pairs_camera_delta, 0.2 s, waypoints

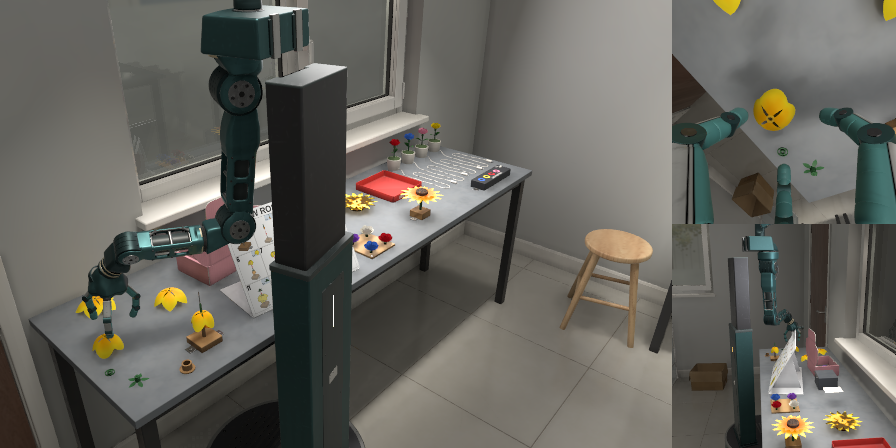R -586 251 1480, -8 90 44, 95 20 -22, 93, tips 0 -55 152, 47 27 152, -48 27 153. Base. Camera 996, 0 -89 -46

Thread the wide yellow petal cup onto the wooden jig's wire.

position x=-21 y=+17 z=+4 rotation rx=+1.2 ry=+1.3 rz=-3.6 grip=+1 thumb thumb_x=+0 thumb_y=+0 thumb_z=+0 index index_x=+0 index_y=+0 index_z=+0 middle middle_x=+0 middle_y=+0 middle_z=+0
